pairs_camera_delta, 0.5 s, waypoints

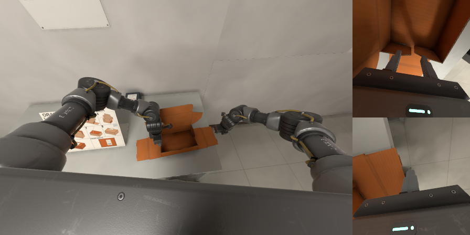R 309 110 876, -3 44 90, 98 -15 10, 0. L -113 151 777, 0 55 83, 19 82 -54, 52. Base. Head 4 56. Camera 1614, 0 -56 -83

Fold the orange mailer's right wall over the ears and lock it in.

R: position x=-12 y=+6 z=+16 rotation rx=+0.0 ry=-0.8 rz=-1.2 grip=+1 | L: position x=-2 y=+3 z=+8 rotation rx=-0.5 ry=+0.1 rz=+0.1 grip=+2 | base forward=+0 left=+0 turn_left=+0.0 | head pan=-0.1 tilt=+0.0
